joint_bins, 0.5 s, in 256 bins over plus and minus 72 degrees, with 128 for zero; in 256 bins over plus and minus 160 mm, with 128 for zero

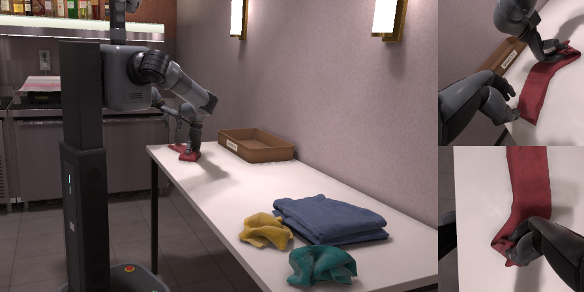R joints 59 12 -77 72 72 -94 34, 429 28 835, -66 -50 -56, 45 34 -83, 3, tips 16 39 122, 24 58 125, 6 59 125, -13 56 121. L joints 17 85 -46 121 71 -25 -1, 499 267 909, 6 -6 -100, -73 68 -8, 28, tips 17 -25 124, 26 -69 125, 6 -69 124, -15 -69 121. Torso joints 726. Base. Camera -702 -1486 1367, 64 73 -25, 76 -65 4

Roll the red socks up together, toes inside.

121 147 126 162 108 146 142 54 128 120 129 128 134 128 128 133 128 128 133 128 128 128 128 128 128 128 128 74 128 128 128 128 128 128 128 128 128 128 128 128 128 128 128 128
